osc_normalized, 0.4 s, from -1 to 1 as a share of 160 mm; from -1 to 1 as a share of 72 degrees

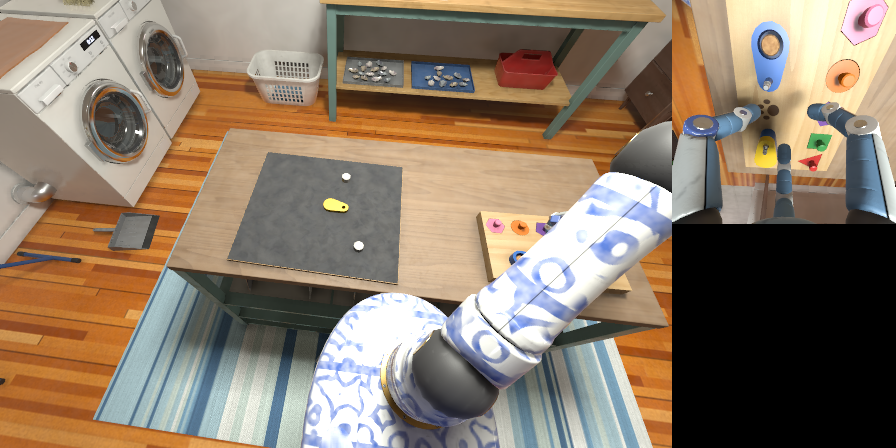R 420 -387 118, 2 -4 -100, 92 -39 3, 60, tips 0 -38 146, 33 19 146, -32 19 147. Base. Camera 8 159 778, 52 6 -85, 12 -99 0

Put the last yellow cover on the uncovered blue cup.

[0.108, 0.585, -0.036, 0.002, 0.002, 0.091, 0.15, 0.000, 0.000, 0.000, 0.000, 0.000, 0.000, 0.000, 0.000, 0.000, 0.000, 0.000, 0.000]
